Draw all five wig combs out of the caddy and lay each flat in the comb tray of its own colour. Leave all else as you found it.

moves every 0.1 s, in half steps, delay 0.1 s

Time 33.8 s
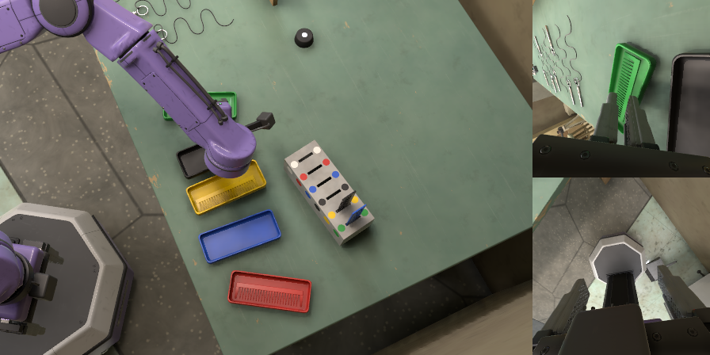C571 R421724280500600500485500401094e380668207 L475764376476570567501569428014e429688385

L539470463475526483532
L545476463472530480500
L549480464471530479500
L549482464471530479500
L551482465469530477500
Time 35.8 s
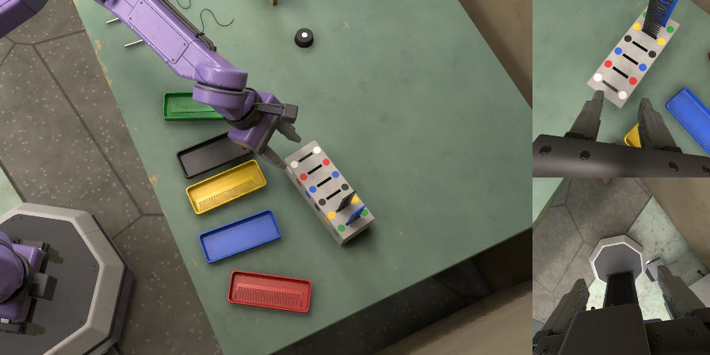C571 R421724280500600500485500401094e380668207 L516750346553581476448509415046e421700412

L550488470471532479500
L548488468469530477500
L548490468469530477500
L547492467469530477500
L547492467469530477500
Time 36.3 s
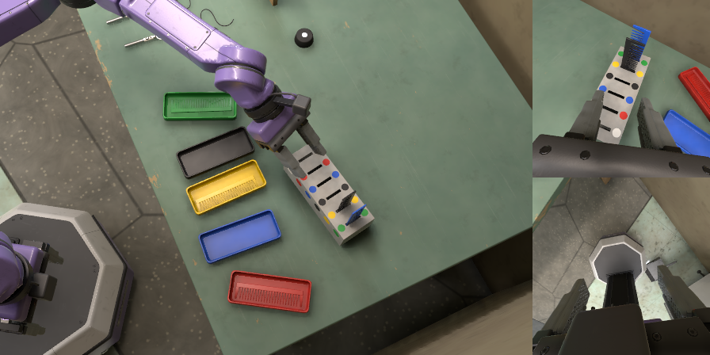C571 R421724280500600500485500401094e380668207 L526747340556565448431502428046e423709411

L545496465469530477500
L542500466471530479500
L534504469475526483500
L523508475481520485500
L512506484
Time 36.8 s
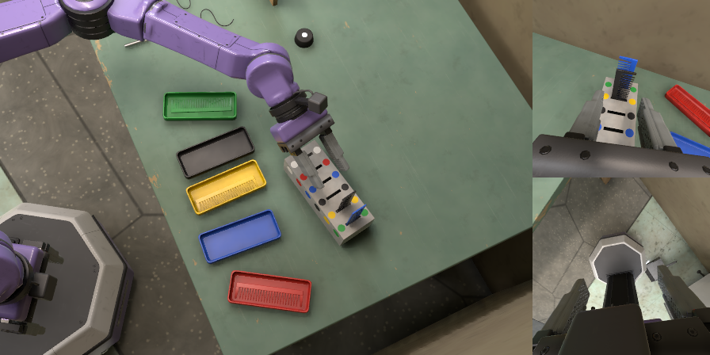C571 R421724280500600500485500401094e380668207 L534746333551545427418500443046e428721402

L504504493494504495500
hold
hold
hold
hold
L511512483
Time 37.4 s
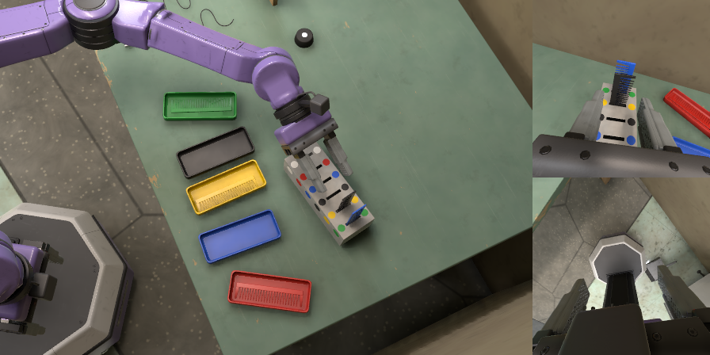C571 R421724280500600500485500401094e380668207 L535747332550542425417500444046e428723401

L520522467
L525524458
L524516462
L516506477
R499498501
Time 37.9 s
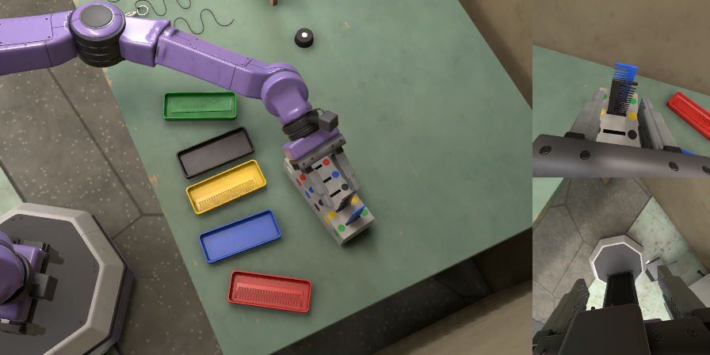C571 R421724280500600500485500401094e380668207 L539751325550542425417500445046e431724391

hold
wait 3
L500500500500500500478
hold
hold
hold
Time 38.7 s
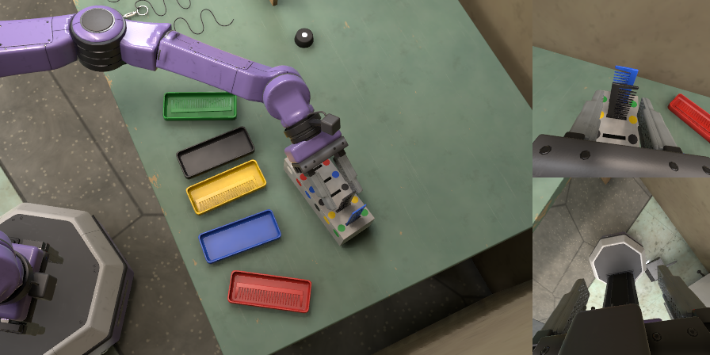C571 R421724280500600500485500401094e380667207 L539750325550542425417500444046e431724391

hold
hold
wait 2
L500492500
L500482500
L500464500
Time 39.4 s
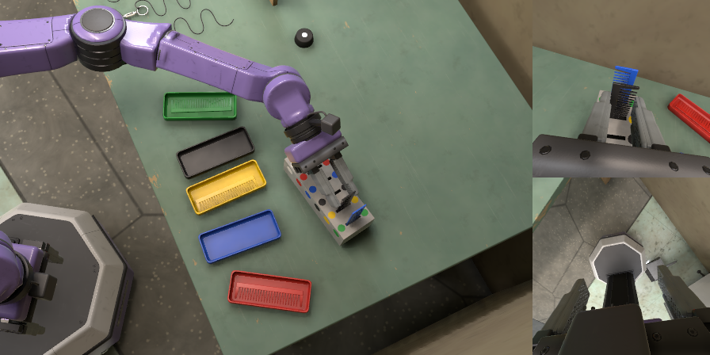C571 R421724280500600500485500401094e380667207 L539750325550542425417500444029e431723391

L500450500
L500436500
L500430500
L490436499500498506500
L476452497503492511500
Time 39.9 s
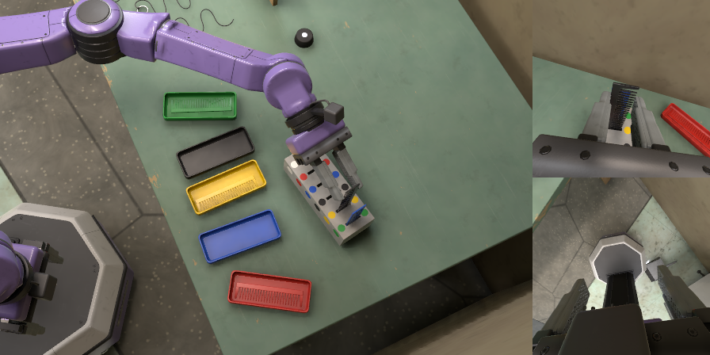C571 R421724280500600500485500401094e380667207 L539737325550543425417500444029e432717392

L460468499505486521500
L451482506508480529500
L448490518509476535500
L449494523510474539500
L450498528510474539500
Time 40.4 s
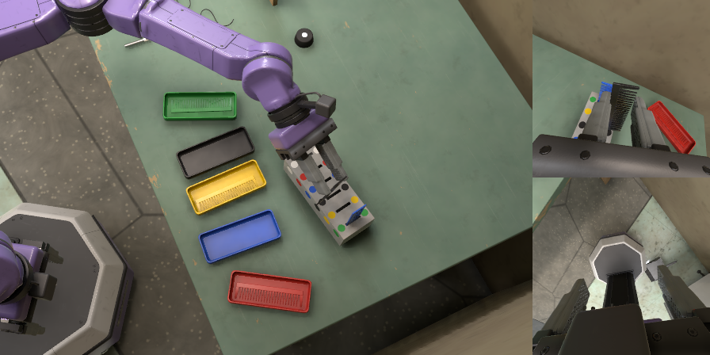C571 R421724280500600500485500401094e380667207 L530733327551556435427487433029e428708402

L453502530512474541500
L453506533512474541500
L455506535512474541500
L455510535512474541500
L455512535513474539500
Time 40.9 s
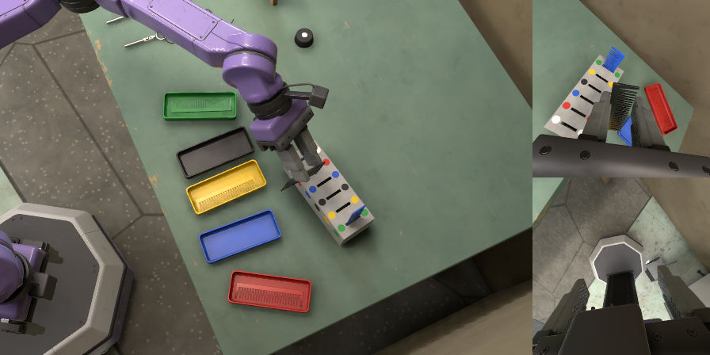C571 R421724280500600500485500401094e380667207 L520734334543575449447475419029e425699405

L455514535513476539500
L455516535512474541500
L455518535512474541500
L455522535512474541500
L455522535510476539500
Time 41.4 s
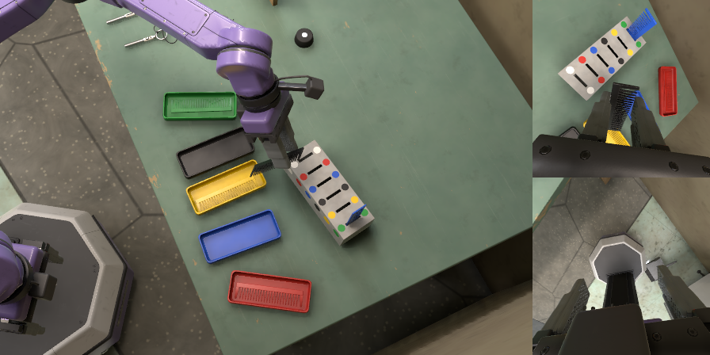C571 R421724280500600500485500401094e380667207 L511738341528588463472471409029e424694405

L455526535510476539500
L456526533510474539500
L456528533512474541500
L456530533512474541500
L455530532512474541500
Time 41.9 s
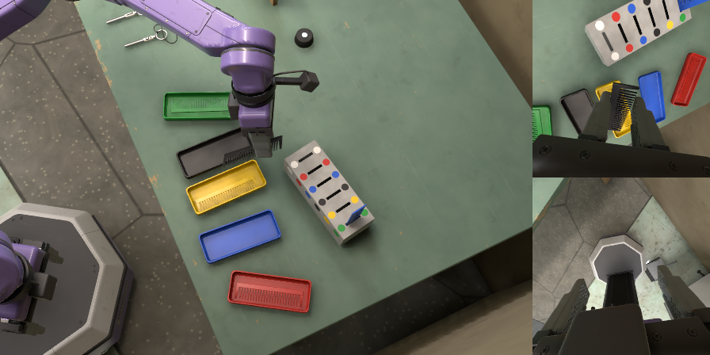C571 R421724280500600500485500401094e380667207 L502743348510596473495473404029e424693405

L456532530512474541500
L456534530512474541500
L456536530512474538500
L457540529512474538500
L460542529512474538500
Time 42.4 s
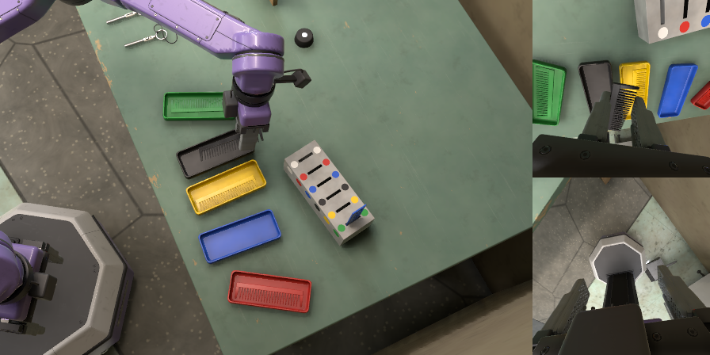C571 R421724280500600500485500401094e380667207 L492751355484597481523485404029e425693402

L462544527510474539500
L466542523510478536500
L475536515508482529500
L485526508507488520500
L494514503
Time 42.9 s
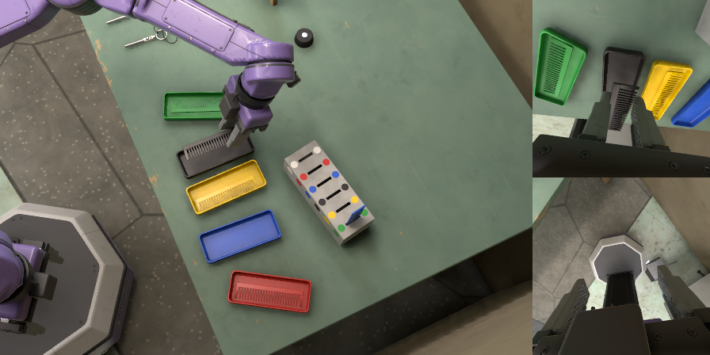C571 R421724280500600500485500401094e380667207 L486759360464592483540499408029e428697398

hold
hold
hold
L500522500
L500546500
L500562500
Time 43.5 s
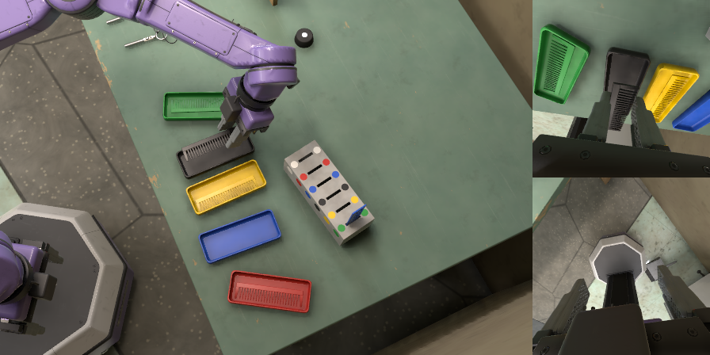C571 R420724280500600500485500401094e380667207 L486761360463592484541500409029e428699398

L501560501
L500546500
L500532500
hold
hold
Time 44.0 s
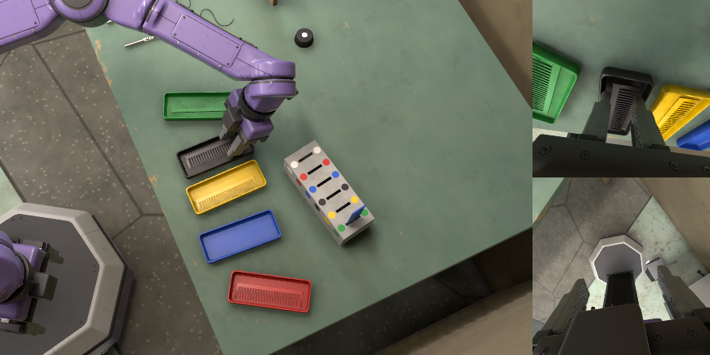C571 R421724280500600500485500401094e380667207 L486772360463591483541500409029e429703398

hold
L500500500
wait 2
L500500500500500500510
L500500500500500500503
L500496500
L499488499
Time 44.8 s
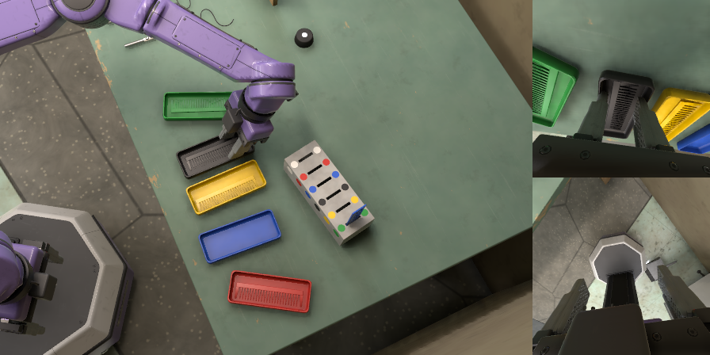C571 R421724280500600500485500401094e380667207 L486772360463592483541500409032e429704397

L500476500
L500462500
L504452498498502496500
L510448493497508489500
L519448488493514480500
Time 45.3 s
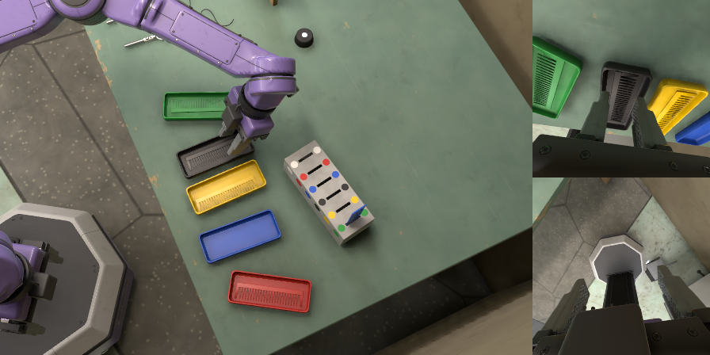C571 R421724280500600500485500401094e380667207 L486766360464592483540499408032e428700398

L528454482492520471500
L537460477490524466514
L543464474488526462500
L546468474490526461500
L547472472490526461500
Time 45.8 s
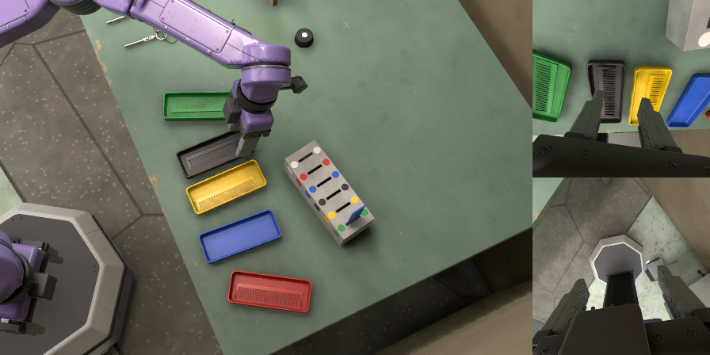C571 R421724280500600500485500401094e380667207 L493757355482597481524486404046e427696401

L547474472490526461500
L550476472488526462500
L550478472487526461500
L550480472488526459500
L547482472488526459500
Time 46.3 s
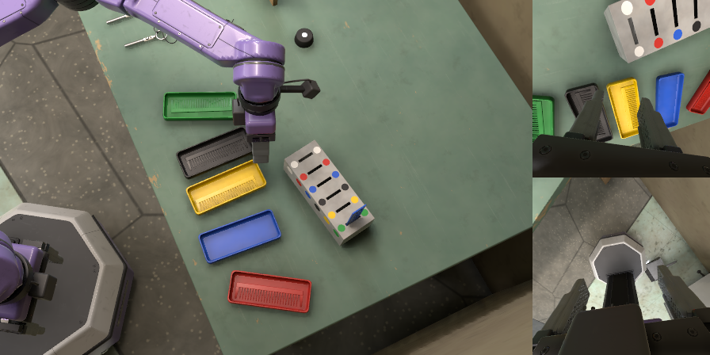C571 R421724280500600500485500401094e380667207 L503752350505597475499475403046e426696403

L547482472490526461500
L547484472488526462500
L548484471488526462500
L548486471487526461500
L548488474488526459500
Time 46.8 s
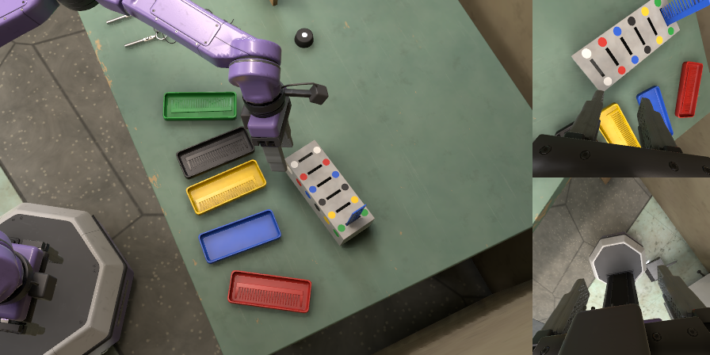C571 R421724280500600500485500401094e380667207 L512748344524591465475471408046e426698404

L548488474488526459500
L547490472488526459500
L547492472487524461500
L547494472487524461500
L546496474488526462500
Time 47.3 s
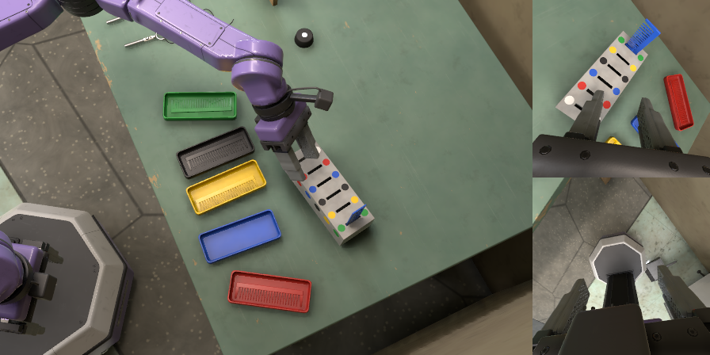C571 R421724280500600500485500401094e380667207 L523746338542576450448475418046e427705404

L544496473490526461500
L545498471490526461500
L544500470488526459500
L543504468488526459500
L541508467487526461500
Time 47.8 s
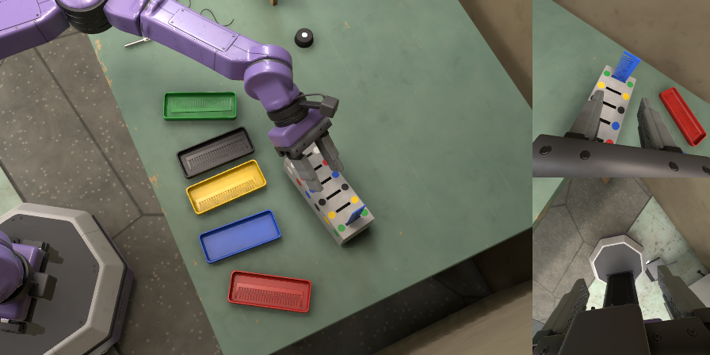C571 R421724280500600500485500401094e380667207 L533745331549559436428486432046e429714400

L534508469489522465500
L526510475490518472500
L515508481493512480500
L507506490497506489500
hold
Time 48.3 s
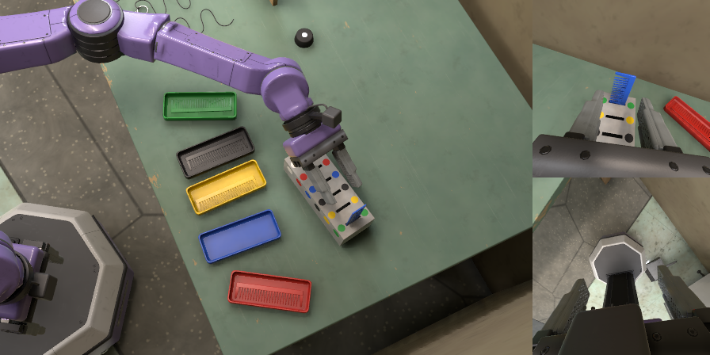C571 R421724280500600500485500401094e380667207 L539747326550544426418498443046e431721393

hold
hold
L511512485
L521522471
L527524462
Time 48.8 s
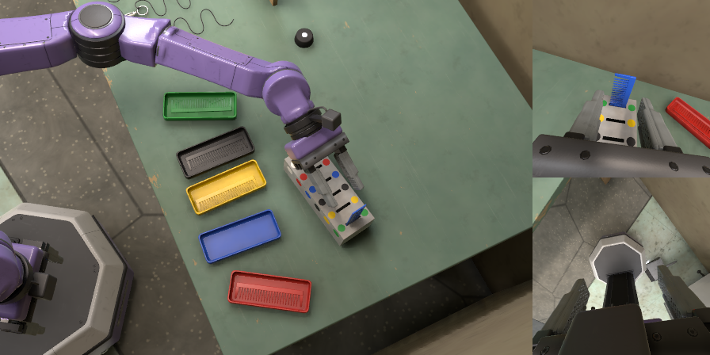C571 R420724280500600500485500401094e380667207 L540748324551542425417500444046e432723389

L524514465501500499500
L515506478
L505500488
L501500499500500500500
hold
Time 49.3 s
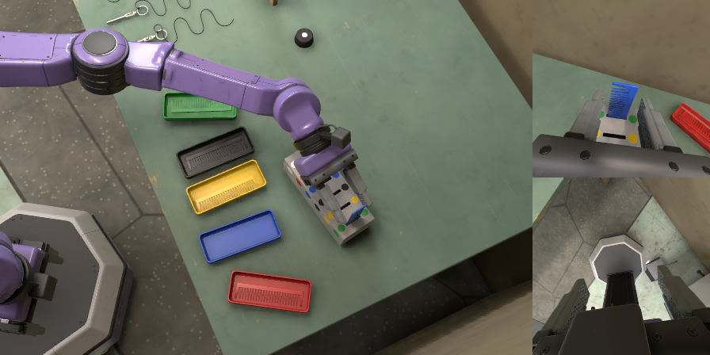C571 R421724280500600500485500401094e380667207 L543750319551542425417500444046e434722379

hold
hold
hold
L500500500500500500478
hold
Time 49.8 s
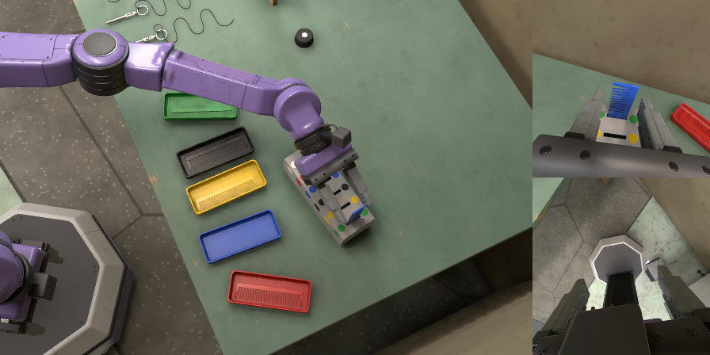C571 R421724280500600500485500401094e380667207 L544750319550542425417500444046e434722378

hold
hold
L499492499
L499482499
L500464500
L500450500
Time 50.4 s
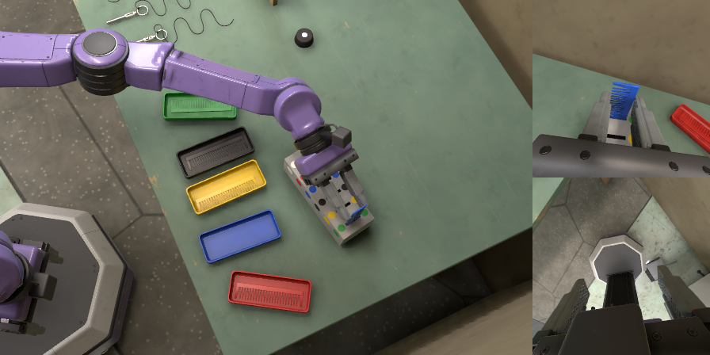C571 R421724280500600500485500401094e380667207 L544749319550542425417500444029e434722378

L500436500
L500430500
L491436495504504498500
L480454487511510497500
L466472477520516493500
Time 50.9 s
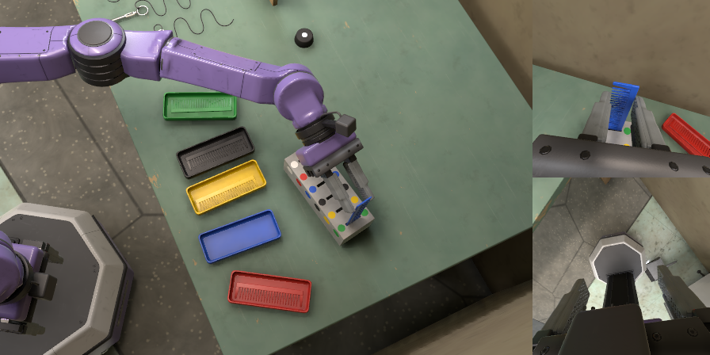C571 R421724280500600500485500401094e380667207 L543737319550543425417500445029e434716380

L458484475529524492500
L455490475534528490500
L451492477536532490500
L451496479536532490500
L448498482538532488500
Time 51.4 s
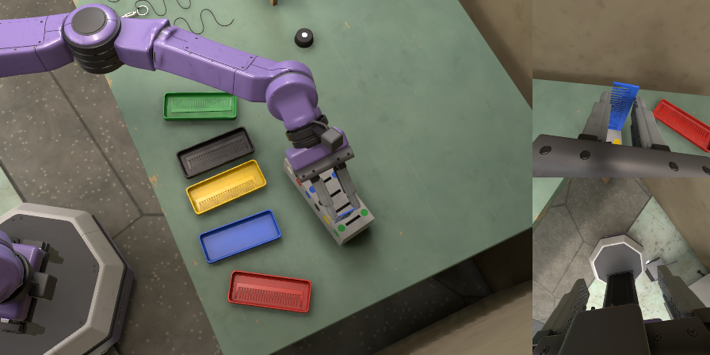C571 R421724280500600500485500401094e380667207 L534733314540556427409517463029e434709383

L448504485538532488500
L447506490538532488500
L447510490538532488500
L447512492539530490500
L449514494539530490500
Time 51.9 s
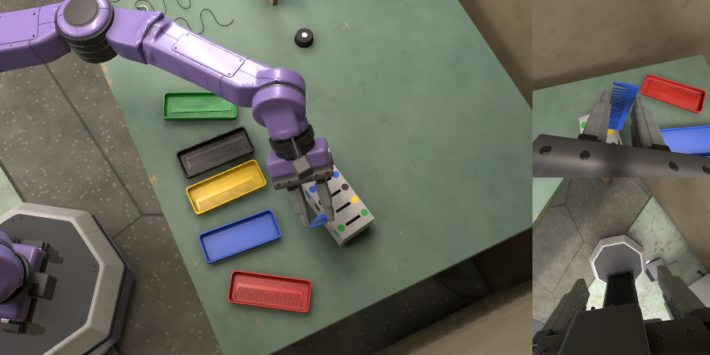C571 R421724280500600500485500401094e380667207 L523734311530571437406532491029e433703385

L449518497539530490500
L450520498536532490500
L449522499536532490500
L450524501536532490500
L450524501538532488500
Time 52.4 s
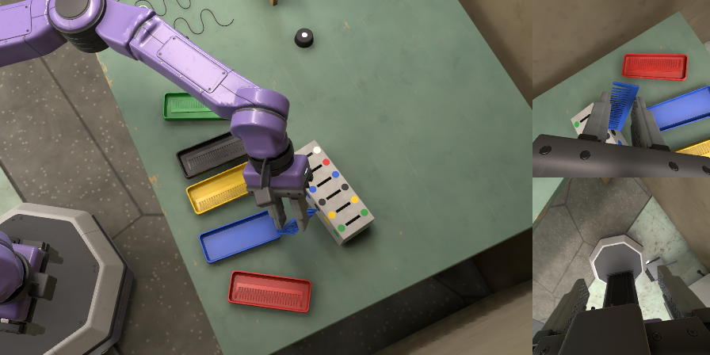C571 R421724280500600500485500401094e380667207 L514738310524583451409538519029e432699386

L452526499538530488500
L452526499538530488500
L453528501539530490500
L455528502539532490500
L455528502539532490500
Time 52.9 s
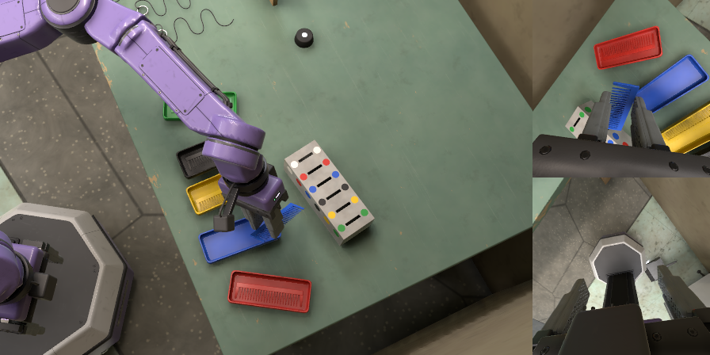C571 R421724280500600500485500401094e380667207 L503744310523593472422535552029e431693385

L455530502538532488500
L456530500538530488500
L456532500538530488500
L458532502536530490500
L458532502536532490500
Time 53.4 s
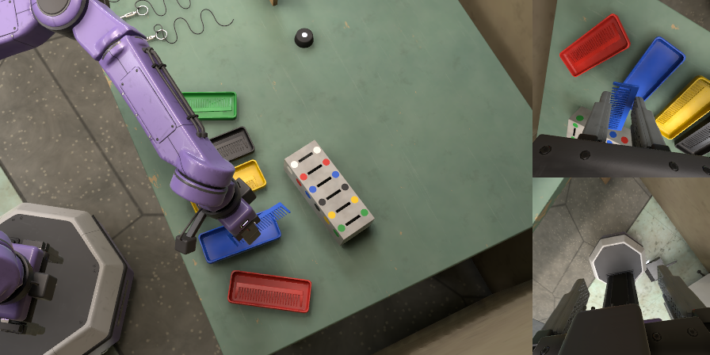C571 R421724280500600500485500401094e380667207 L494750311527596490438525574029e430689383

L460534502538532488500
L462536500538530488500
L467534500535528489500
L477530501528522493500
L487520502518514495500
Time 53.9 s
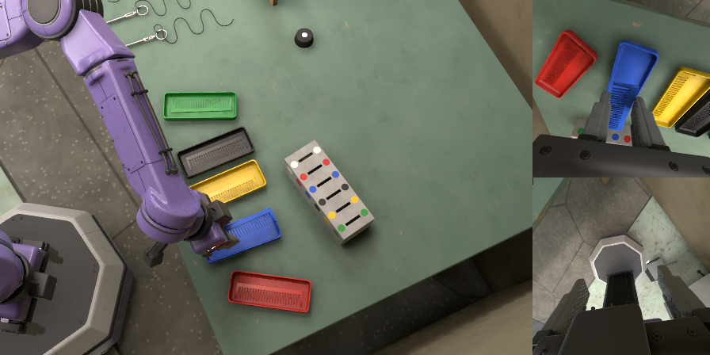C571 R421724280500600500485500401094e380667207 L486757311535593509458507590029e429685378

L494512500510508498500
L499504501
hold
hold
L500522500
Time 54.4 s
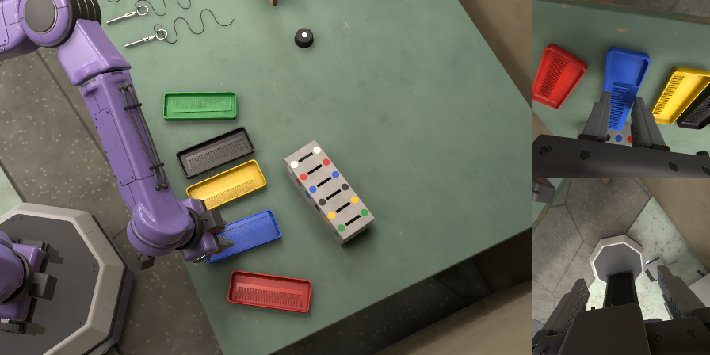C571 R421724280500600500485500401094e380667207 L485760311538591515464500593029e428684375

L500546500
L500564500
L499560499500502500500
L499546499
L497532500
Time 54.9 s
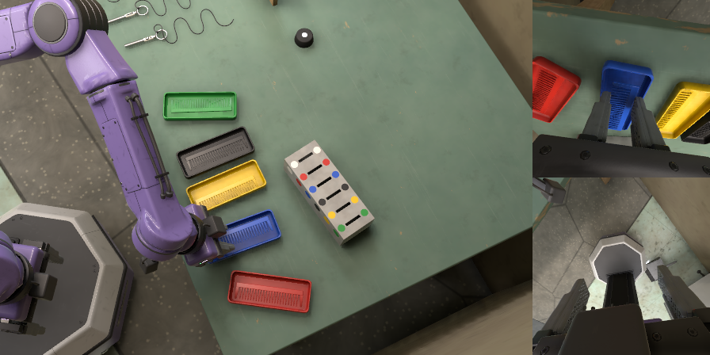C571 R421724280500600500485500401094e380667207 L485770311538592515465500594029e430689374

hold
hold
L500502500
hold
hold
hold
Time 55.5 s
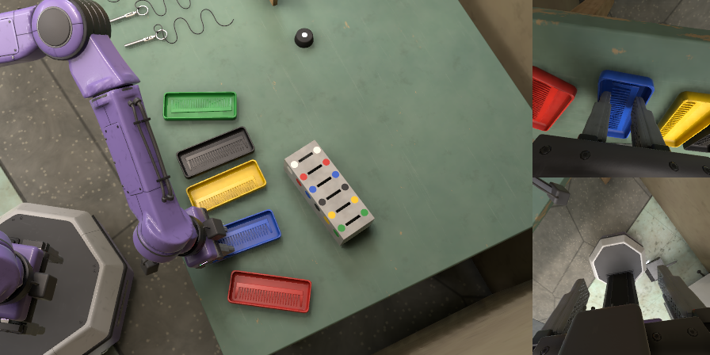C571 R421724280500600500485500401094e380667207 L484772311538592514465500594029e431690374

L500500500500500500510
L500500500500500500503
L500496500
L500488500
L500474500
L500462500
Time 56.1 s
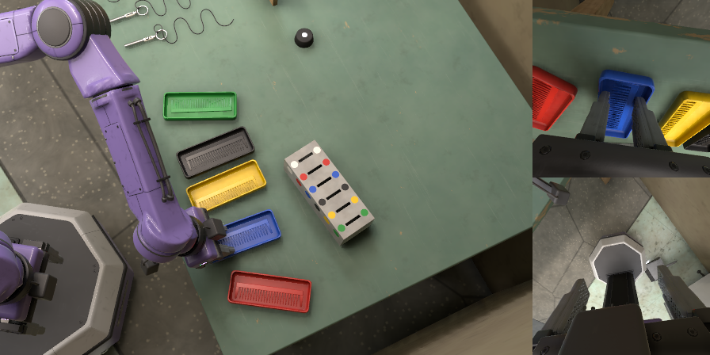C571 R421724280500600500485500401094e380667207 L484772311538592514465500594032e431690374

L500444500
L500424500
L500408500500500500518
L499400501
L500404500
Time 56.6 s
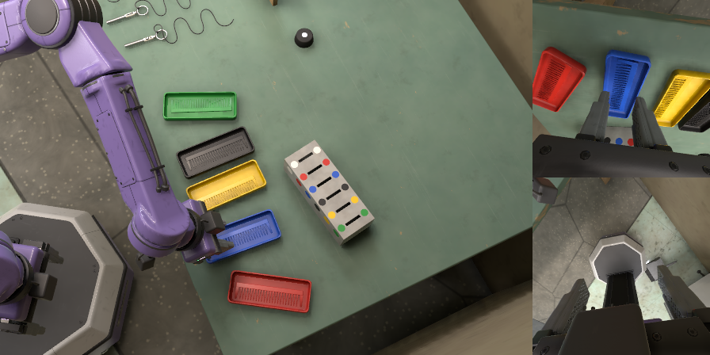C571 R421724280500600500485500401094e380667207 L485757311538591514465500594050e427682376

L500418500
L500442500
L500468500
L500488500
hold
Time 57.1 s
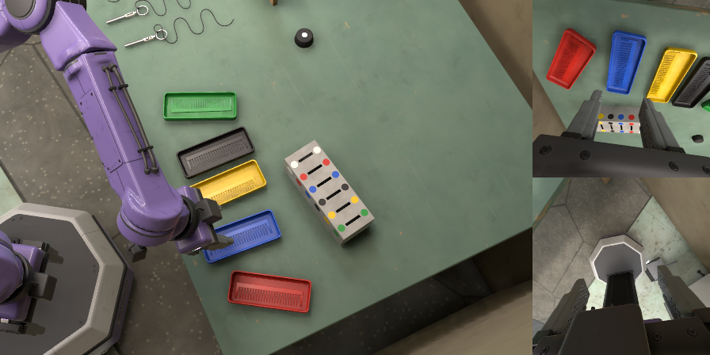C571 R421724280500600500485500401094e380667207 L484744311538592514465500594050e425677376

hold
hold
hold
hold
hold
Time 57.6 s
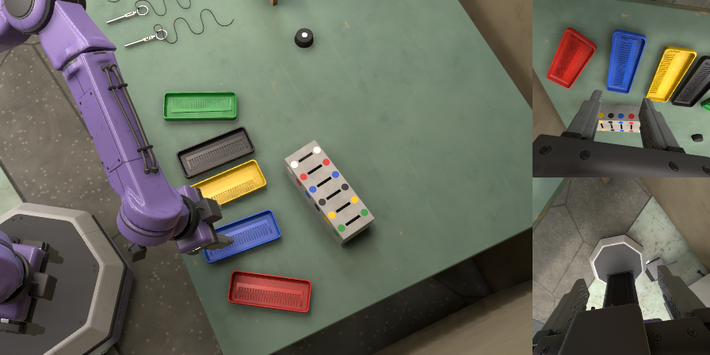C571 R421724280500600500485500401094e380667207 L484744311538592514465500594050e425677376

hold
hold
hold
hold
hold
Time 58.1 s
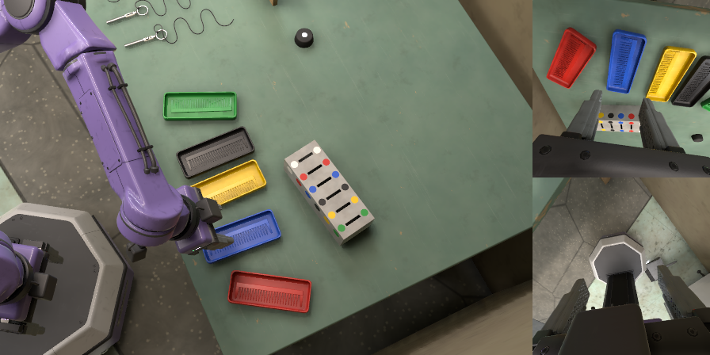C571 R421724280500600500485500401094e380667207 L484744311538592514465500594050e425677376

done
